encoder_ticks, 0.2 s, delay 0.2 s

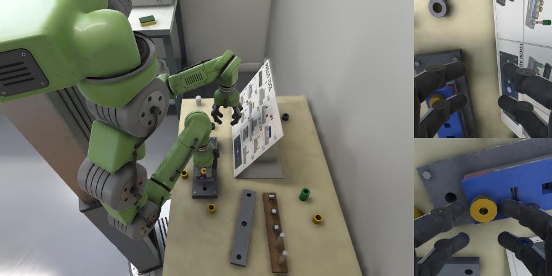R joints -40 -37 24 118 129 130 113, 251 -82 83, 7 -4 -100, 53 85 0, 32, tips 18 -24 147, 18 24 147, -18 23 146, -18 -23 146. L joints -20 -27 55 85 119 149 -69, 389 85 149, 0 0 -100, 88 -48 0, 33, tips 19 25 147, 18 -24 146, -18 -24 147, -18 24 146. Torso joints 830. Base. Camera 113 -603 927, 17 62 -77, 94 -32 -5
1597,1625,2317,3393,3512,3523,3339,32,18,-24,147,18,24,147,-18,23,146,-18,-23,146,1822,1740,2670,3019,3407,3741,1260,33,19,25,147,18,-24,146,-18,-24,147,-18,24,146,830,0,0,2048

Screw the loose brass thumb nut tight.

1607,1593,2372,3353,3598,3449,2766,32,18,-24,146,18,24,147,-18,23,146,-18,-24,147,1822,1757,2634,3039,3405,3744,1258,33,19,25,147,18,-24,146,-18,-24,146,-18,24,146,835,0,0,2048
